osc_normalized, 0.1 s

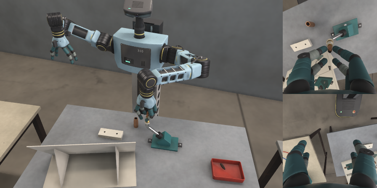R 363 -333 326, 0 0 -100, 0 100 0, 112, tips 19 -66 131, 19 66 131, -19 66 131, -19 -66 131. L 514 211 206, 0 0 -100, 14 99 0, 12, tips 19 14 131, 19 -14 131, -19 -14 131, -19 14 131. Base. Camera 1244 455 972, -73 -27 -63, -35 94 1

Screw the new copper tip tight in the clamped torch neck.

[0.000, 0.000, 0.000, 0.000, 0.000, 0.000, -1.00, 0.000, 0.000, 0.000, 0.000, 0.000, 0.000, 0.000, 0.000, 0.000, 0.000, 0.000, 0.000, -0.004, 0.008, -0.004, 0.000, 0.002, 0.120, 0.93, 0.000, -0.021, 0.000, 0.000, 0.018, 0.000, 0.000, 0.014, 0.000, 0.000, -0.018, 0.000, 0.000, 0.000, 0.000]
